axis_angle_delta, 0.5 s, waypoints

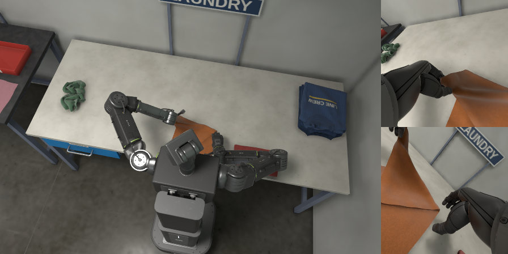R 383 -102 888, 34 7 -94, 92 20 34, 50, tips 13 8 105, 18 70 105, 3 71 105, -11 71 102, -24 72 92. L 449 157 933, 6 -32 -95, -65 -73 21, 4, tips 13 -30 105, 18 -46 106, 3 -48 106, -10 -44 103, -24 -48 92. Base. Camera -344 -64 2467, 45 7 -89, 19 -98 2

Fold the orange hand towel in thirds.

right position: 0.0 0.0 0.0; rotation: 0.98 0.20 -0.01 0.1; gripper: 5.0; thumb: 0.0 0.0 0.0; index: 0.0 -0.1 0.0; middle: 0.0 -0.1 0.0; ring: 0.0 -0.1 0.0; little: 0.0 0.0 0.0
left position: 0.6 -0.2 0.6; rotation: 0.14 -0.99 -0.08 0.1; gripper: 0.0; thumb: 0.0 -1.1 -0.2; index: -0.1 0.7 -0.2; middle: 0.0 0.8 -0.2; ring: 0.0 0.6 -0.1; little: 0.0 0.8 0.0
base: 0.0 0.0 0.0
